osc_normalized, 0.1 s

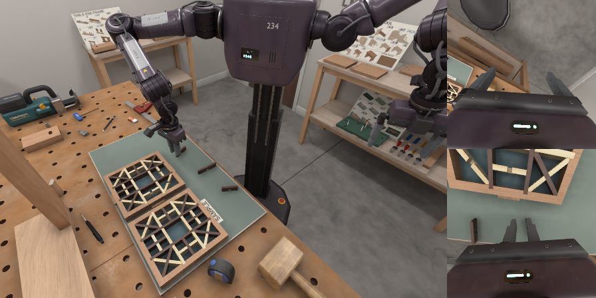R 357 -260 64, 1 0 -100, -28 -96 0, 20. L 329 433 290, 0 0 -100, 0 100 0, 110. Base. Camera 906 192 702, -67 -29 -68, -38 92 -2

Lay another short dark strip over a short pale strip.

[-0.087, -0.005, -0.013, 0.000, -0.003, 0.036, 0.63, 0.000, 0.000, 0.000, 0.000, 0.000, 0.000, -1.00, 0.000, 0.000, 0.000]
